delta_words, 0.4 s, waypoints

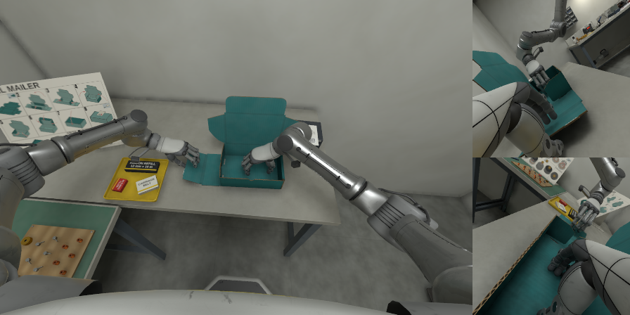R 90 691 441, 0 100 0, -100 0 5, 66, tips 12 9 134, 25 91 135, 7 90 135, -11 92 131. L -189 679 468, 36 93 -2, -93 36 6, 36, tips 14 -25 134, 25 -77 135, 7 -77 135, -11 -77 131. Base. Head 3 53. Camera 709, 0 80 60, 100 0 0

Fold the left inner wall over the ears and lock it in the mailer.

R right 1 down 7 tipaway 0 close 1t500502500i500501500m499503501r500500499 L right 28 up 21 near 1 tipright 2t500500500i500499500 B500500500 E501500
